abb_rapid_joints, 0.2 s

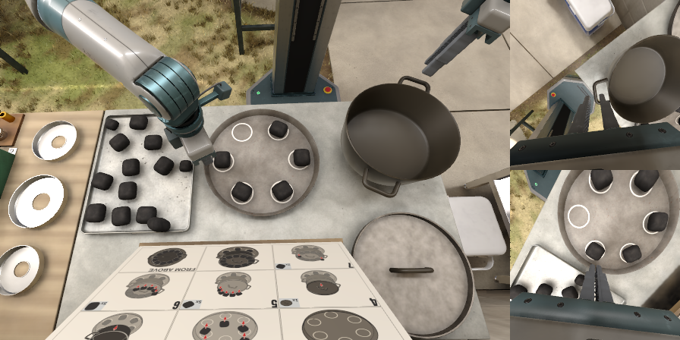R joints 91 55 -97 105 88 -83 -66, 587 -338 878, 0 -1 -100, 90 44 0, 3. L joints 100 56 -93 140 -81 81 -34, 407 206 966, 0 -14 -99, 88 -47 7, 22. Torso joints 663. Camera 824 -205 1426, -34 -2 -94, 2 100 -3
T_ROB_R: MoveAbsJ [90.9,55.0,-97.4,105.1,88.2,-83.4,-65.6], vmax, fine, tool0;
T_ROB_R: g_MoveTo 3.3;
T_ROB_L: MoveAbsJ [100.4,55.5,-93.1,139.8,-81.4,81.0,-34.3], vmax, fine, tool0;
T_ROB_L: g_MoveTo 21.8;
Set_torso [662.7];

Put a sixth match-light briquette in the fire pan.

T_ROB_R: MoveAbsJ [91.2,55.7,-97.0,101.2,89.0,-83.9,-68.3], vmax, fine, tool0;
T_ROB_R: g_MoveTo 43.3;
